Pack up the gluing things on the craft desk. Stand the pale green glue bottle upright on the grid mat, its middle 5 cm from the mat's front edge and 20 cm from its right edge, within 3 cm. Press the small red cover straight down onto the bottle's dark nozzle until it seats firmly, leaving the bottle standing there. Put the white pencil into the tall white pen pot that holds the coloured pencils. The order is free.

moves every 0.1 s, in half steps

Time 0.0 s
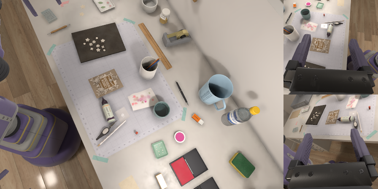C571 R435640235558526578568538437068e382676190 L441622354554539425417511445068e378643378

R498500498 L498498498
L501504496
L504514489502500502500
L512534479507502505500
L524554468512504508500
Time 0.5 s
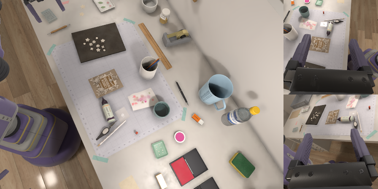C571 R435640235558526577568538437068e382676190 L443626352553541426416510446068e378644378

L535570457515504511500
L542584450517504513482
L545590445518504514500
R496498499 L545592443520504514500
L546592442520506514500
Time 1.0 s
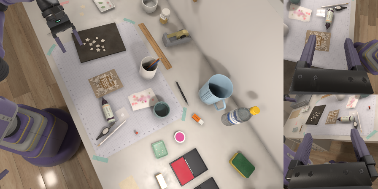C571 R435640235558526577568538437068e382676190 L455649338544558432413508451050e384643378

L546592442520506514500
L545592445518504514500
L543594445518504514500
L543594447519504512500
L542596450519504512500
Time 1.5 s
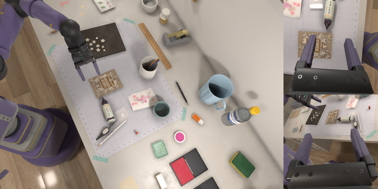C571 R435640235558526577568538437068e382676189 L470677322530576442409504458050e404645377

L537598453517504513500
L533600456517504513500
L526592461515504511500
L518580471512502508500
L510558481
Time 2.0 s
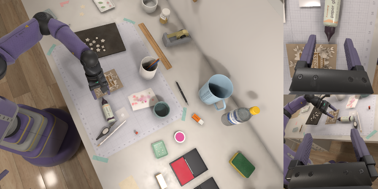C571 R435640235558526577568538437068e382676189 L477702311520585452408500462050e422657369

L504536489
L501518496502500500500
hold
hold
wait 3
L496496501
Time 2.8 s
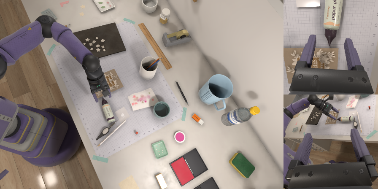C571 R435640235558526577568538437068e382676189 L478705310520586453408500462050e424660367

hold
hold
L498500498
L497506497
L497516497
L499530494e510506492
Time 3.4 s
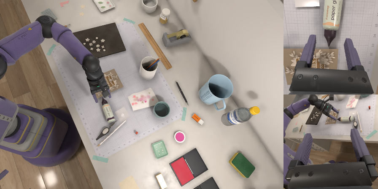C571 R435640235558526578568538437068e382676189 L478707310520586453408500462050e424660367

L500540492
L500536492
L499530494
L499520496
L499510496
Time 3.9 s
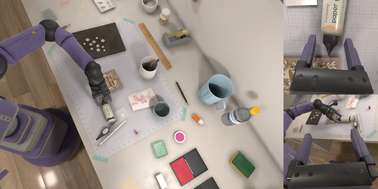C571 R435640235558526577568538437068e382676189 L478716308520586453408500462050e426663365

hold
L498500500
L498498500500500500495
hold
hold
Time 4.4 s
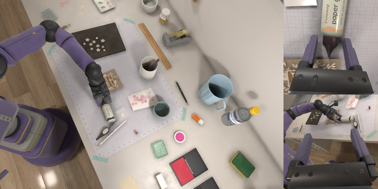C571 R435640235558526577568538437068e382676189 L478717308520586453408500462045e426663365

L498498500500500500495
hold
L498500500500500500495
hold
L496498499500500500495
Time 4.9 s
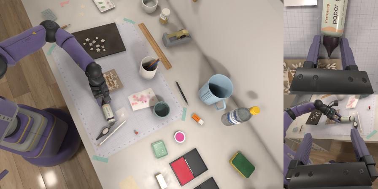C571 R435640235558526578568538437068e382676189 L478717308520586452408500462030e426663365

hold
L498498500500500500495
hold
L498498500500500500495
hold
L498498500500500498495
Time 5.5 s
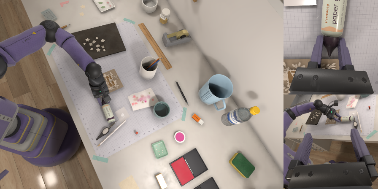C571 R435640235558526578568538437068e382676189 L478717308519586452408500462025e426663365

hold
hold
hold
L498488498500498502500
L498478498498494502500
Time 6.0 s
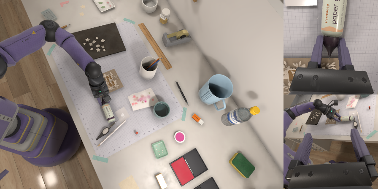C571 R435640235558526578568538437068e382676189 L478715308520586453408499460025e426663365

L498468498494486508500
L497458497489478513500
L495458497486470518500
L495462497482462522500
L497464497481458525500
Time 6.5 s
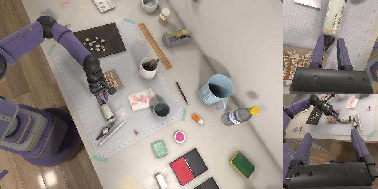C571 R435640235558526578568538437068e382676189 L478705307520583448424479438021e424660367

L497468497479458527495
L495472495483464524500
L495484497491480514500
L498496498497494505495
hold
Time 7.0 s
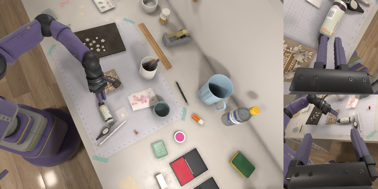C571 R435640235558526578568538437068e382676189 L478701307520580444443463427012e424658368

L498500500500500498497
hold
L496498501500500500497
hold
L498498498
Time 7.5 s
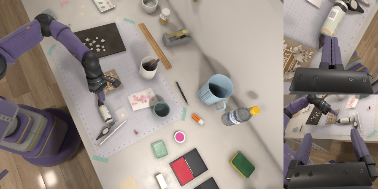C571 R435640235558526578568538437068e382676189 L478701307520580444443463427000e423658368

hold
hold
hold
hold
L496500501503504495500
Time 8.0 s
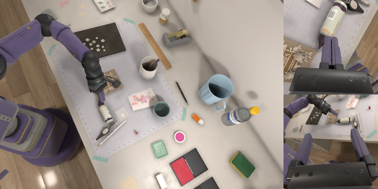C571 R435640235558526578568538437068e382676189 L478701307520580444442463427000e423658368

L496500501506510490540
L496500501511520485540
L494502501516528480540
L493504504521534475531
L491506504522536472500
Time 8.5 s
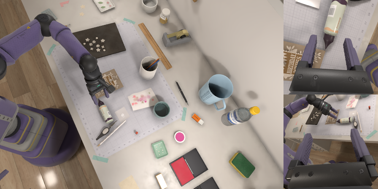C571 R435640235558526578568538437068e382676189 L477702307522584450421485440049e423658368

L487510505519532477500
L485512505515524484500
L484512504508514490500
L486510501503506495500
L492506500
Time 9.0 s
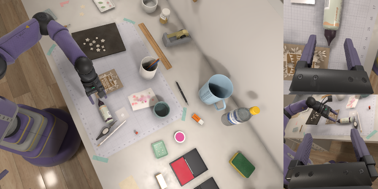C571 R435640235558526578568538437068e382676189 L473705308525586454412500453049e422658369

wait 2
L498498500
hold
L498506498
L499518496
L501530496
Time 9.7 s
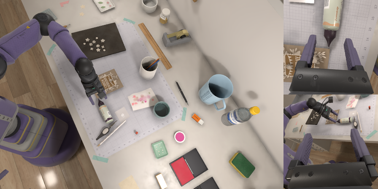C571 R435640235558526578568538437068e382676189 L474707308524586454412500453049e422659369

L503538493
L502536491
L501530494
L499520496
L498510498
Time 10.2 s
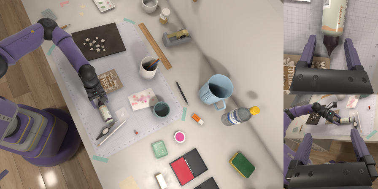C571 R435640235558526577568538437068e382676189 L475716306524586454412500453049e424663366

hold
hold
L498498500500500500495
hold
hold
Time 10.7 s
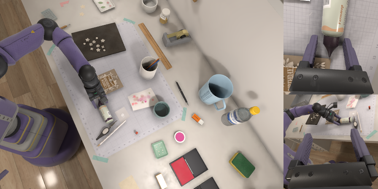C571 R435640235558526578568538437068e382676189 L475717306524586454412500453044e424663366

L498498498500500500495
hold
L498498500502500498495
hold
L498500498500500500495
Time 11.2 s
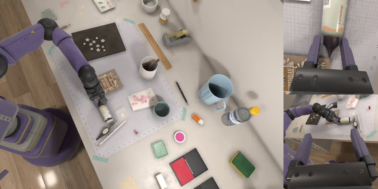C571 R435640235558526578568538437068e382676189 L475717306525586455412501453030e424663366

hold
L498498500500500500495
hold
L498498500500500500495
hold
L498498498500500500495
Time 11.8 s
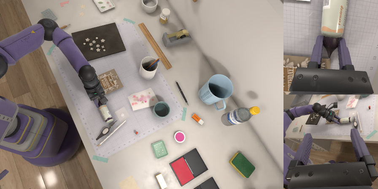C571 R435640235558526578568538437068e382676189 L475717306524586455412500453026e424663366

hold
hold
hold
L498488500498498500500
L498476500497494503500
L496466499494486508500
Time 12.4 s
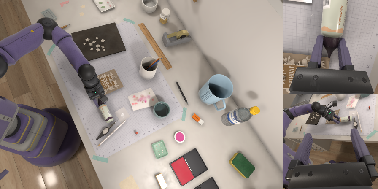C571 R435640235558526578568538437068e382676189 L475714306524586454414498449025e424662367

L496458499489478513500
L497458497482468518500
L497462497479460523500
L497464497477458526500
L497468497476458528500
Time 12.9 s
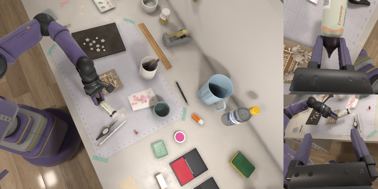C571 R435640235558526578568538437068e382676189 L474703306524582447439470427025e422659369

L497468495476458528500
L495468495478458530500
L495468495478458530500
L497468495476458530500
L494470493476460532500
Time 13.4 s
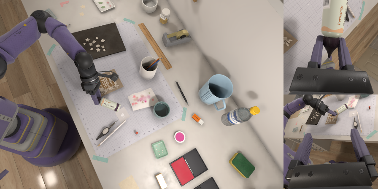C571 R435640235558526578568538437068e382676189 L474696304523577440479444420025e420657370

L494470493477460534500
L494468491477462534500
L492470492477462534500
L490470490477462536500
L489470488477464536500
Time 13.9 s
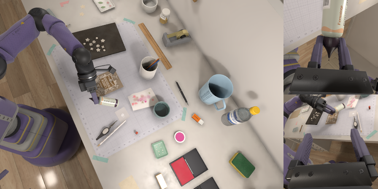C571 R435640235558526578568538437068e382676189 L472687302522570432534429438025e419655371

L489474486477464536500
L486478483478464538500
L483486481478466538500
L483492479478466540500
L483502479476466540500
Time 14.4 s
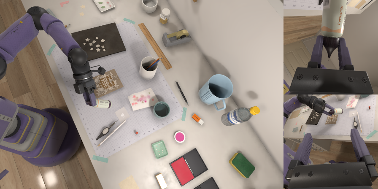C571 R435640235558526578568538437068e382676189 L469683297521564426571438467025e418654371

L483510481476468540500
L486516485479470542500
L489520486479470542500
L489522488479470542500
L490522492479472544500
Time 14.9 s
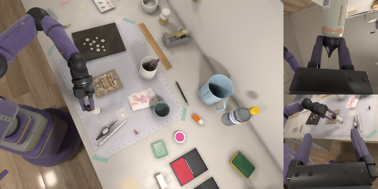C571 R435640235558526578568538437068e382676189 L466688293520556420595469502025e418655372

L492524494483474541500
L495522495485478534500
L495520497489486523500
L495518497493492514500
L496514499497496507500
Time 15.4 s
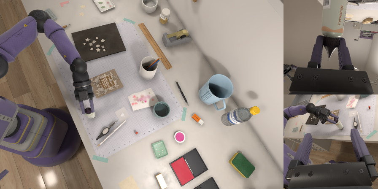C571 R435640235558526578568538437068e382676189 L465694292519551416598498521025e418658371

L496510499498498502500
L496508501
L498504500
hold
hold
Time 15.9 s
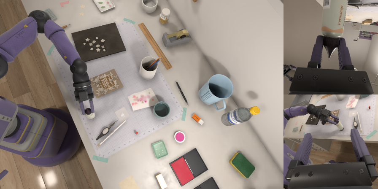C571 R435640235558526578568538437068e382676190 L465696292519551416598500522025e418658371

L498502500500500500525
hold
hold
hold
hold
hold
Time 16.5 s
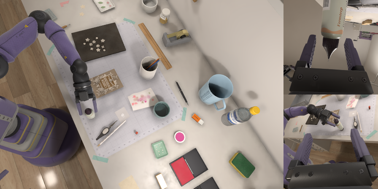C571 R435640235558526578568538437068e382676189 L465697292519551416598500522050e418658371

L497488505
L498474509503500497500
L497458513506504490500
L498444517510508481500
L500434520518514471500
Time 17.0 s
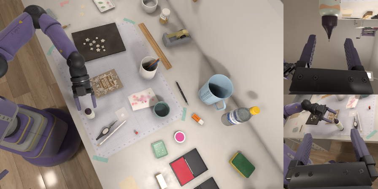C571 R435640235558526578568538437068e382676189 L465686295521554419598488518050e415654373

L504430520523518464500
L512432516526520459500
L521438512528522459500
L532446505530524458500
L540456497530524460495e553506472
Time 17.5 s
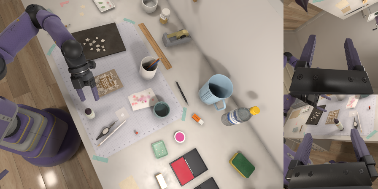C571 R435640235558526577568538437068e382676190 L471670298528565429587451490050e418652372

L548472487530524462500
L553488482532526462495
L556506477533528464495
L555520473533528464495
L553530472535528465495
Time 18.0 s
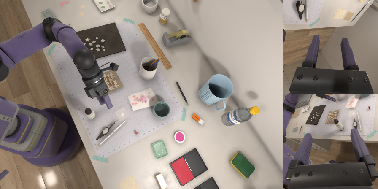C571 R435640235558526577568538437068e382676189 L486670292535574442559435452035e433654360

L551536470536530467495
L547540471536530469495
L545542471537532471500
L543546474537532473500
L541548474537532473500
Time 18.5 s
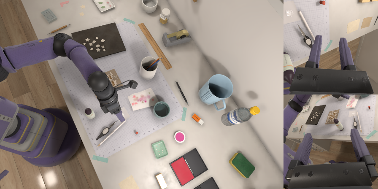C571 R435640235558526577568538437068e382676189 L500681285541581458522446419030e442656346

L539550475539534475500
L537552475540534477500
L536554476540534479500
L534556476539536483500
L530558479538534485500
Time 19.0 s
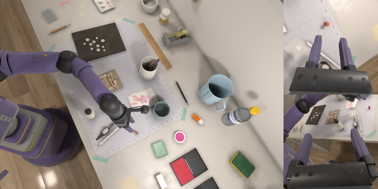C571 R435640235558526577568538437068e382676189 L511696278546585474484479403030e448658330

L527560482536532486500
L521558485528526488500
L516552488519516492500
L508540492509508496500
L502526498504504499500
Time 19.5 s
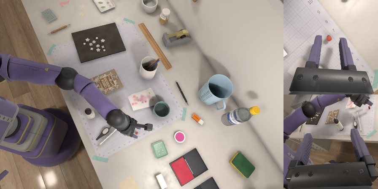C571 R435640234558526577568538437068e382676189 L517708274548586483467500406030e448662316

L496512501
hold
L495500503
hold
L495500503
L495508503
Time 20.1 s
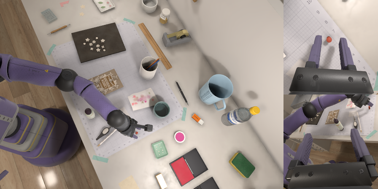C571 R435640234558526578568538437068e382676189 L517710274548586483467500406030e448663315

L497516503
L498524502
L498530502
L498524502
L497512503
